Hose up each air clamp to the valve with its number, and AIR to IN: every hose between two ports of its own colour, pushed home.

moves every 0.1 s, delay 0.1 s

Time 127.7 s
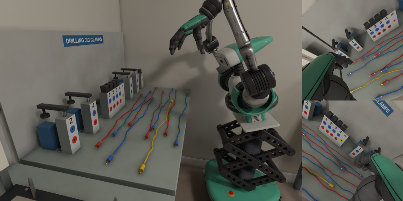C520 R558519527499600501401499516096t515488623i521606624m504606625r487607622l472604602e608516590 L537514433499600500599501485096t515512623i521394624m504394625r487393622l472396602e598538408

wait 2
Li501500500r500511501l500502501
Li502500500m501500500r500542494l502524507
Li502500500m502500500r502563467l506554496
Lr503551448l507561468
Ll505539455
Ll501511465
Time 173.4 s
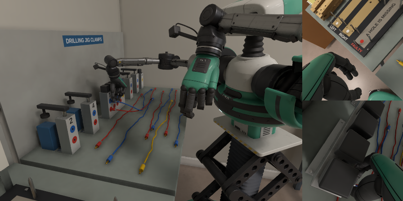C520 R448585482488593465532537587008t515536624i524560626m507559626r490543556l478542551e522536514 L528544358507596526549474583024t515473624i524433625m507433625r490459566l479461560e582505295

R495498499499503500500t504532484i497481492m498482491
R491498498499506499500t505537481i496479491m498480489
R488497497499509498500t506537480
R486496497499510499500
R483497497t507536481
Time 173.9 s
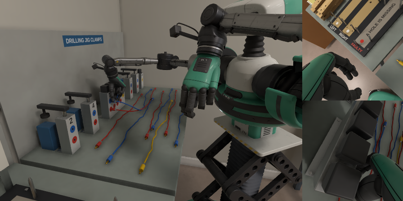C520 R447585482488593465541537583007t513538623i524561626m506560626r490543556l478542551e520536511 L529544358507596526550474583024t515473624i524433625m507433625r490459566l479461560e581505295

R482497499499501503500
R483498501500494506500
R486499502501488508500
R488498503502485509500i496475489m498474487
R487498505502486508500
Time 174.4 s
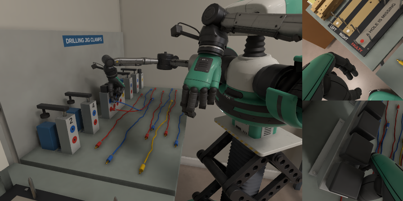C520 R446585482487593465534538586007t513541623i524564627m506563627r490543556l478542551e519536510 L529544358507596526550474583024t515473624i524433625m507433625r490459566l479461560e582505295

R486497504501493506500
R486496503500501503500
R491497502499503501500
R497498501499502500500
R500499500500501500500 L496501500
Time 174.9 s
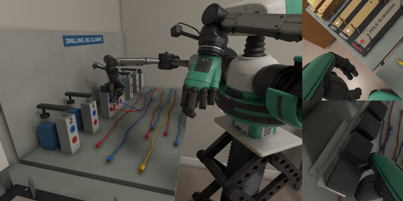C520 R446585482487592464530538588007t515539624i530562626m507560626r490543556l478542551e521536512 L529544358507596526549474583024t515473624i524433625m507433625r490459566l479461560e582505295

R501499500501501500500
R501499500500500500500
R500499500
hold
hold
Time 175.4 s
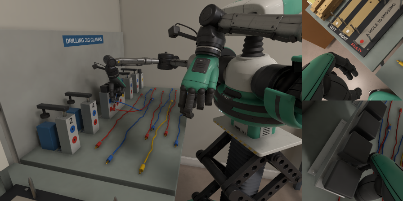C520 R447585482488593464532538587007t516538624i530561626m508560626r490543556l478542551e521536513 L528544358507596526549474583024t515473624i524433625m507433625r490459566l479461560e581505295

Rt503532483i490480492m497480490r500500501l500500501
Rt501516493i492488496m497490495r500499502
Rt500496499i495500498m500502498r500498505l501498505
Rt501490501i499505499m502507499r500497508l501497508
Rt501489501i498506499m501508499r500498507
Rt500491501m501506500
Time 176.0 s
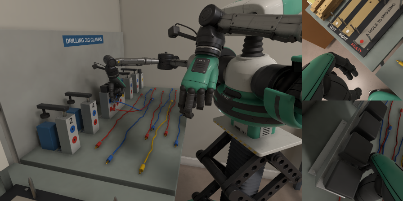C520 R447585482488593464531538587013t515534623i525563625m506562625r490541561l479540555e521536513 L528545358507596526549474583024t515473624i524433625m507433625r490459566l479461560e581505295

Rt500497500i499502500m501502500r500500502
hold
Ri500499500r500500501
Rm500499500
R502495499
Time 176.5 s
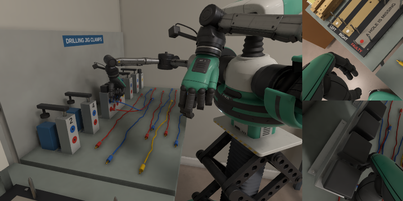C520 R447585482488593464531538587025t515527624i523567625m507567625r490540566l479539559e521536513 L528544358507596526549474583024t515473624i524433625m507433625r490459566l479461560e582505295

R504486498
R515479496
R533477491
R547480487
R553485485
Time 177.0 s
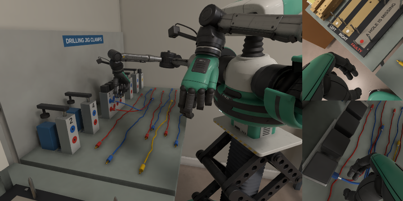C520 R456577479487593464531538587025t515527624i523566625m507566625r490540566l479539559e525535517 L528545358507596526549474583024t515473624i524433625m507433625r490459566l479461560e582505295

R543491489
R522497494
hold
hold
hold
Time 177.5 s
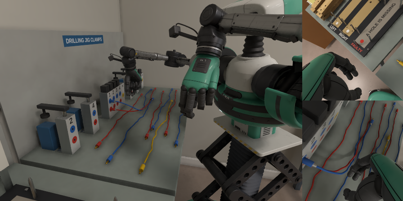C520 R470574476487593464531538587025t515527624i523566625m507566625r490540566l479539559e533534523 L528544358507596526549474583024t515473624i524433625m507433625r490459566l479461560e582505295

R502503489502492501500
R503506478504485503500e493498495
R502508472504481504500
R501508472504481504500
R500509472504481503500
